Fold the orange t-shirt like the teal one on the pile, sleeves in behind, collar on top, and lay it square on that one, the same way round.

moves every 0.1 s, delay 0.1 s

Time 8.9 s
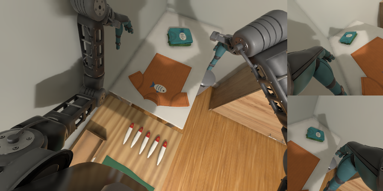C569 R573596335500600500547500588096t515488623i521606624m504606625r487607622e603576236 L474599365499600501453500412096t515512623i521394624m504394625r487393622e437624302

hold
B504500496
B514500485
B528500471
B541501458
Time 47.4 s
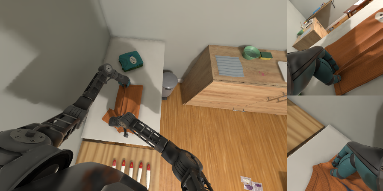C570 R449704267500600500401500510004t514535625i521552626m504556625r487553622e545637216 L458705346500600500401500510012t515469625i521441625m504443625r488444622e411638269

Rt501507500m500495500r500495499 L503503498t500494500i500505500m500505500r500505500
R504503498m500494499 L503503498t500493499i500505500m500505500r500505500
R505503498t501503499i500497499m500494499 L503503498t500493499i500505500m500505500r500505500
Rt501509497i499495498m500497498 L503503498i500505500m500505500r500504500
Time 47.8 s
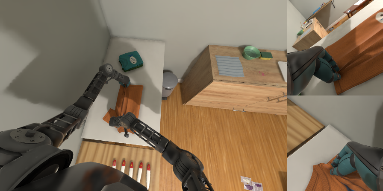C570 R449704267500600501401500510001t514536626i521551626m503553626r487548621e546637216 L459704346500600500401500511003t516466625i521445626m504448626r488450622e412638269

R505503499t502522492i499488495m501494496 Lt499497499i500506499
Rt504534486i498482492m501491495 Li500506498m500504499
Rt505540481i497480490m501489494 Lt500485496i499507498m501504498
L500503498t502472490i499512495m501506496
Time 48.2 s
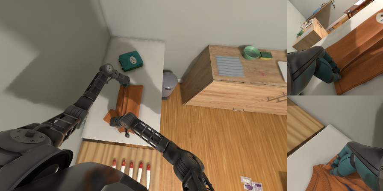C570 R450704267500600500401500510000t514537626i521550625m503551625r487547621e546637216 L460704346500600500401500511002t515468626i521450625m503452626r488453622e412638269

Rm502490495 Lt504462483i498518491m501509494
Lt504463482i498519490m501510494
Rt505536482
hold
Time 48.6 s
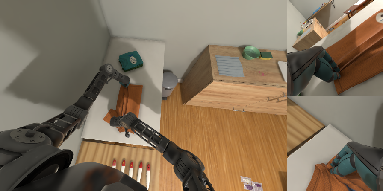C570 R451704267500600500401500510000t514539625i522551626m503551625r487547621e546637216 L460704346500600500401500511000t515463625i521448626m502453624r488453622e412638269

Lt504465483
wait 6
R502499498 L501500499
R504496498499500499500 L503497498500500499500
R505492499499500498500 L504493498500500498500
R505489499500500498500 L505490500499500498500
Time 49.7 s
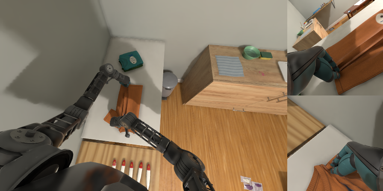C570 R451703266501600500401501510000t514539625i522551626m504551625r487547621e547637216 L461704345501600500401500511000t515462625i520447626m503454624r488453622e412638269

R505488499 L505488501m502508496
R506488499500500498500 L506487500500500498500
R506488499 L506488499500500498500
R505488499499500498500 L505488499500500498500
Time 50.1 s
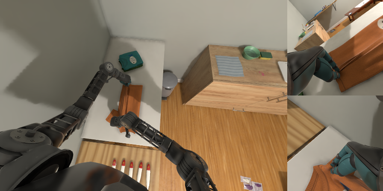C570 R454698266503600500401503510000t514539625i522551626m504551625r487547621e550636216 L463699345503600500401503511000t515462625i520447626m503454625r488453622e412638269

R506488500499500498500 L505488500500500498500e503502499
R505488500500500498500 L505488500500500498500
R504491499 L505490500
R503493499500500499500 L504492500500500499500
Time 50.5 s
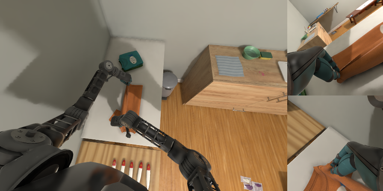C570 R456693266506600499401506510000t514539625i522551626m504551625r487547621e552635217 L465694345506600500401506511000t515462625i520447626m503454625r488453622e412639268

R502496500
hold
hold
L500500500
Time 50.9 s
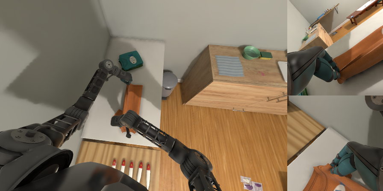C570 R457691266507600499401507510000t514539625i522551626m504551625r487547621e553635218 L466691345507600500401507511000t515462625i520447626m503454625r488453622e412639268

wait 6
R502496499500500499500 L503496500499500499500
R505492499500500498500 L505493500499500498500
R508491499499500497500 L507490500500500497500
R509490499499500496500 L508490499500500496500
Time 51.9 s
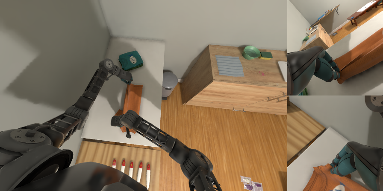C570 R458689266508600500401508510000t514539625i522551626m504551625r487547621e554634218 L467690345508600499401508510000t515462625i520447626m503454625r488453622e413639268

R509489499499500496500 L509489499500500496500
R509488499500500496500 L510489500500500496500
R510488499500500496500 L511488500499500496500
R511488499499500496500 L512488499499500496500
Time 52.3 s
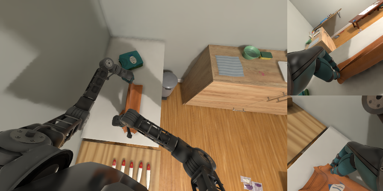C570 R462685265513599499401513510000t514539625i522551626m504551625r487547621e556633219 L471686345513599499401513511000t515462625i520447626m503454625r488453622e414639268

R512488499499500495500 L512488499500500496500
R513488499499500495500 L512489499500500495500
R513489498499500496500 L513489499499500495500
R513490498499500496500 L513489499499500496500
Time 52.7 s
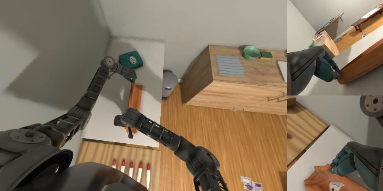C570 R468679265521598498403521510000t514539625i522551626m504551625r487547621e559631221 L477680344520598498403520510000t515462625i520447626m503454625r488453622e416639268

R513489499500500495500 L513489499500500496500
R513490499500500495500 L513490499500500496500
R513491498499500496500 L513491498499500496500
R513492498499500496500 L514492498499500496500
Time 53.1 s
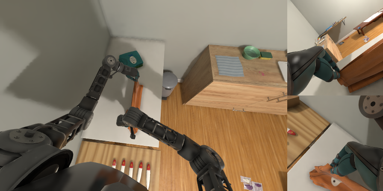C570 R474675264527596498404527510000t514539625i522551626m504551625r487547621e562629222 L483675344526596497404526510000t515462625i520447626m503454625r488453622e418640268

R512492499499500496500 L512492499500500496500
R511493499500500496500 L511493499500500496500
R510494499500500497500 L510494499500500497500
R509495499499500498500 L509495499500500497500
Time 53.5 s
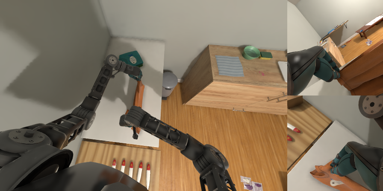C570 R479671263532595497406532510000t514539625i522551626m504551625r487547621e565627223 L488672343532595497406532510000t515461625i520447626m503454625r488453622e421640268

R505497499 L506497500
R501499500500500499500 L502499500
hold
hold
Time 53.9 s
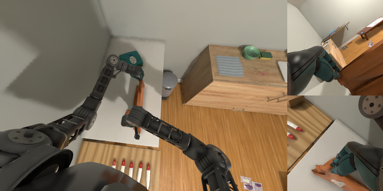C570 R482670263534594496407534510000t514539625i522551626m504551625r487547621e567626223 L491671343534594497407534510000t515461625i520447626m503454625r488453622e422640268

hold
hold
hold
hold
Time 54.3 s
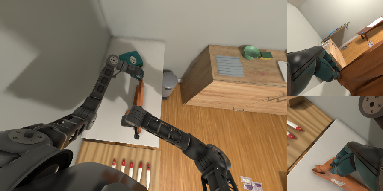C570 R482670263535594496407535510000t514539625i522551626m504551625r487547621e566626224 L491671343534594497407534510000t515461625i520447626m503454625r488453622e422640268

hold
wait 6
Re499503496
Re495509491
Re492512488
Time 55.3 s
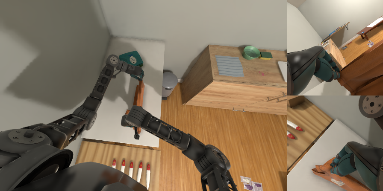C570 R482670263534594496407535509000t514539625i522551626m504551625r487547621e566627223 L491671343534594497407534510000t515461625i520447626m503454625r488453622e422640268

R499498499e492510491 L499499500500500501500
R498495500e496501501 L498495501500500502500
R496493502500500499500e498495508 L497493501500500503500
R495495502500500498500 L495495501500500504500
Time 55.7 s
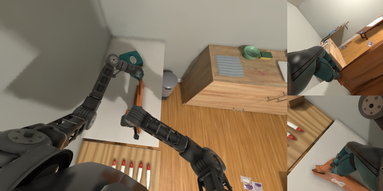C570 R481669263535594496407535509000t514539625i522551626m504551625r487547621e563630220 L490669343532595497406533510000t515461625i520447626m503454625r488453622e422640268

R493500501 L494500501501500506500
R491505500500500499500 L492504500501500506500
R490507501 L492506501501500507500
R489508501500500499500 L490508502501500508500
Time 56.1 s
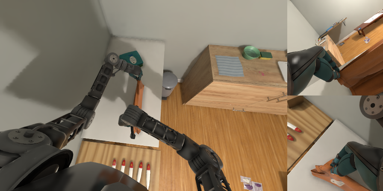C570 R478669264537593496407537510000t514539625i522551626m504551625r487547621e561629223 L487670343525597497404525510000t515461625i520447626m503454625r488453622e420639269

R489509501 L490508502501500508500
R489509501500500499500 L491509501501500508500
R489509501 L491509501501500508500
R489510501500500499500 L490509501501500508500
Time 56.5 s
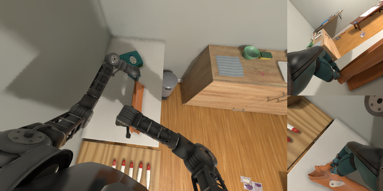C570 R473673264538592496408538509000t514539625i522551626m504551625r487547621e556630224 L483674344513599499401513511000t515461625i520447626m503454624r488453622e418639270

R489510501e492497507 L491510501501500508500
R490510501500500499500e493496507 L491510501501500509500
R490510502 L491510501501500509500
R489511501500500499500 L491510501501500509500
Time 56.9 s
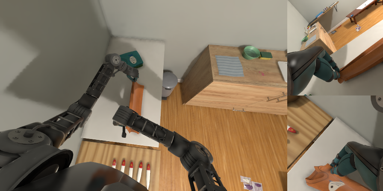C570 R469677265539592496409540509000t514539625i522551626m504551625r487547621e552629226 L478678344500600500401500511000t515461625i520447626m503455624r488453622e416638271

R489511501 L491511501501500509500e501500502
R490511501500500499500 L491511501501500509500
R490511501 L492510501501500508500
R489510501 L491510501501500507500
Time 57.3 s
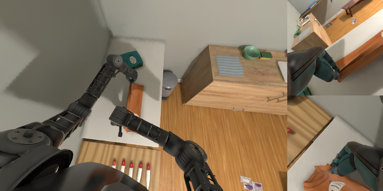C570 R464682265541591496409541509000t514539625i522551626m504551625r487547621e547629227 L474683344487599501401487510000t515461624i520447626m503455624r488453622e415637272

R489510501 L491510501501500507500
R490510501 L491510501501500507500
R491510501500500499500 L491510501501500507500
R491509501 L491510501501500507500
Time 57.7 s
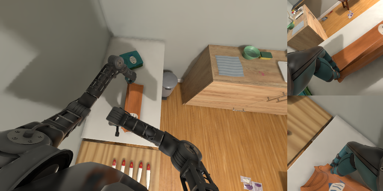C570 R460687266541591496409541509000t514539625i522551626m504551625r487547621e542630227 L469687345476597503403476510000t515461624i520447626m503455624r488453622e414636273

R491509501 L492509501501500506500
R492509501 L493509501501500506500
R492509500 L493508501500500506500
R492508500e493497503 L493507501500500505500
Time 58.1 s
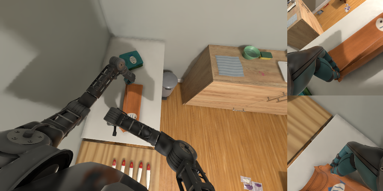C570 R456690266542591496410542509000t514539625i522551626m504551625r487547621e538630227 L466691345468595504406468510000t515461624i520447626m503455624r488453622e414636274

R493507501e494494506 L494507501501500505500
R494506501e495494507 L494507501501500505500
R495505501e496496505 L496505501501500504500
hold
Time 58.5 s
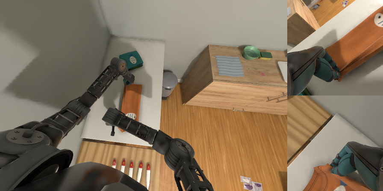C570 R453694266542591496410542509000t514539625i522551626m504551625r487547621e535628229 L463694346461592504409460510000t515461624i520447626m503455624r488453622e414636275

hold
L500500500
hold
R500500500500500499500
hold
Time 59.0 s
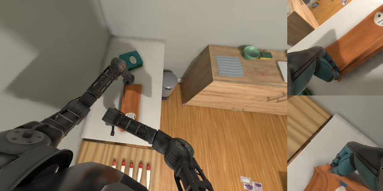C570 R453694267542591496410542509000t514539625i522551626m504551625r487547621e534628230 L462694346460591505409459509000t515461624i520447626m503455624r488453622e414635275

hold
hold
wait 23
Re504493508
Re506487515
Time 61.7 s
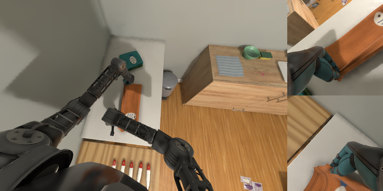C570 R453694267542590496410543509000t514539625i522551626m504551625r487547621e534627230 L462694346460591505409459509000t515461624i520447626m503455624r488453622e414635275

Re506483518
Re504482517
R499500500e502486512 L501502500
R499502500e500496503 L502504500500500501500
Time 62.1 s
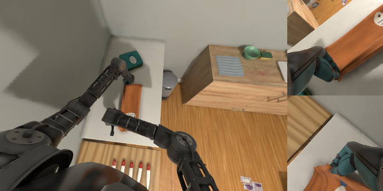C570 R453694266543590496410543509000t514539625i522551626m504551625r487547621e536621237 L462694346460591505409459509000t515461624i520447626m503455624r488453622e414635275

R499503500 L504506499
R498504500 L504508499500500502500
R497503501e497497502 L505508499
R496504501 L506507500500500501500
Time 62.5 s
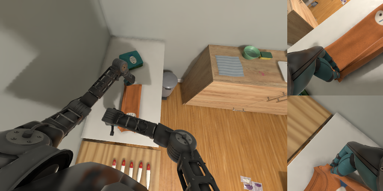C570 R452695267543590496410543509000t514539625i522551626m504551625r487547621e535620237 L464697346458591504410458509000t515461624i520447626m503455624r488453622e415636275

R497504501 L508506499500500501500
R497504500 L509506498
R498503500 L510506497
R498502500 L509505497
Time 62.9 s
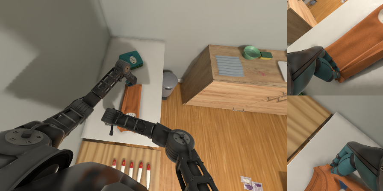C570 R451697267543590496410543509000t514539625i522551626m504551625r487547621e533619238 L467699345457590504411456509000t515461624i520447626m503455624r488453622e418636276

R499501500 L508503498
hold
hold
L500500500
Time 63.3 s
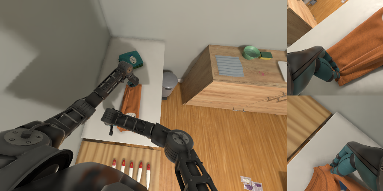C570 R450697267543590496410543509000t514539625i522551626m504551625r487547621e532619238 L470701344457590504411456509000t515461624i520447626m503455624r488453622e420636276

hold
hold
L502501499500500499500
L504501499
L506501499500500498500
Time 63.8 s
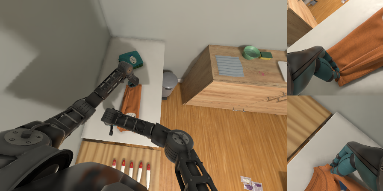C570 R450697267542590496410543509000t514539625i522551626m504551625r487547621e532619238 L471701344457590504410457509000t515461624i520447626m503455624r488453622e420636275

L507501499500500497500
L507502498500500497500
L507502498500501498500
L506501498500501498500
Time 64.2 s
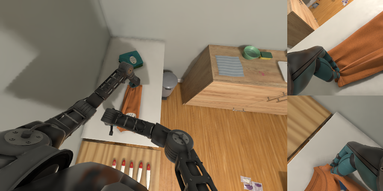C570 R450697267542590496410543509000t514539625i522551626m504551625r487547621e532619238 L474702343461592504409460509000t515461624i520447626m503455624r488453622e421637275

L505501499500500498500
L503501499
hold
hold
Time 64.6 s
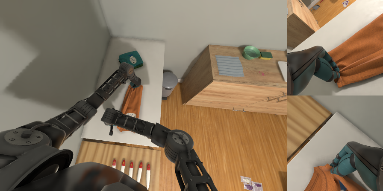C570 R450697267542590496410543509000t514539625i522551626m504551625r487547621e532619238 L475702343462593505408462510000t515461624i520447626m503455624r488453622e422637275

hold
Lt504468484i499521491m502506496
Lt502478490i500512494m501499498r499496500
L500499500t500500498i501495499m500485501r499486502
Lt499516500i500483500m500477502r499478500
Lt499520501i499484500m501481501r500483500
Lt499518501i499485500m501486500r501492499
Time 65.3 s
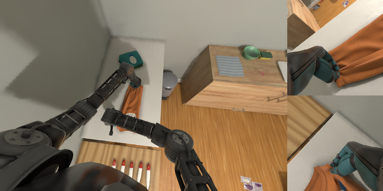C570 R450697267542590496410543509000t514539625i522551626m504551625r487547621e532619238 L475702343462593505408462510006t516463623i521442625m503442625r487440623e422637275

Lt500507500i500494500r501494499
Lt500501500
Lr500496500
hold
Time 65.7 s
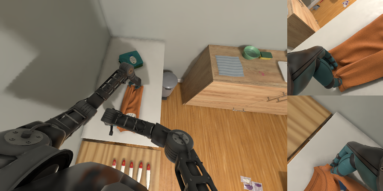C570 R450697267542590496410543509000t514539625i522551626m504551625r487547621e532619238 L475702343462593505408462510036t515479624i521428626m504428625r488429621e422637275

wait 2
L500500500499500499500
L499498501499500497500
L498495501500500496500
L497493501500500495500
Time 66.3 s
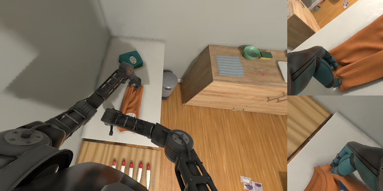C570 R450697267542590496410543509000t514539625i522551626m504551625r487547621e532619238 L475702343464593504407464510036t515479625i521428626m504428625r488427622e422637275

L497493501499500493500
L497494501499500492500
L496494501499500492500
L494495500499500492500
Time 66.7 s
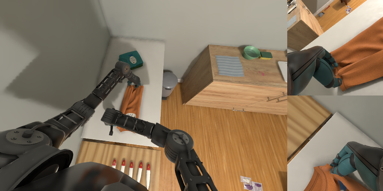C570 R450697267542590496410543509000t514539625i522551626m504551625r487547621e532619238 L475699343473596503404473510036t515479625i521428626m504428625r488427622e419637273

L493496501499500492500
L492497502499500491500
L492497502499500491500
L491497502499500492500
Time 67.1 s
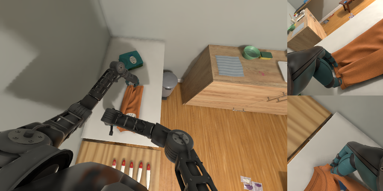C570 R450697267542590496410543509000t514539625i522551626m504551625r487547621e533619238 L472697344486599502402485511036t515479625i521428626m504428625r488427622e415638271

L491498501499500493500
L491499501499500493500
L492499501499500494500
L495500501
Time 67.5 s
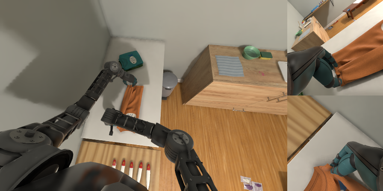C570 R450697267542590496410543509000t514539625i522551626m504551625r487547621e532619238 L469696344497600501401497511036t515479625i521428626m504428625r488427622e413638270

L499500501500500499500
hold
L500500500
hold
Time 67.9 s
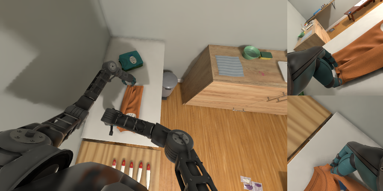C570 R450697267542590496410543509000t514539625i522551626m504551625r487547621e532619238 L468696345500600500401500511036t515479625i521428626m504428625r488427622e412638269

hold
L500500499
hold
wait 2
R500500500500501503500 L499501499t500497499i500503499r500504500
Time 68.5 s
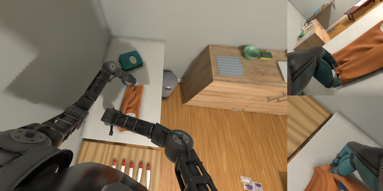C570 R450697267542590496410543509000t514539625i522551626m504551625r487547621e532619238 L468696344500600500401500511036t515479625i521428626m504428625r488427622e412638269

R500501500501501506500e510508493 L497503499t501490498i500507499m500502500
R501502500501500507500 L496504498t500496499i500503499m500501500r500503500
R500503499501500508500e512512488 L495504498t501491498i500505499m500502499
R500503500501500509500e513516484 L495503498t499503501i500499500m500502500
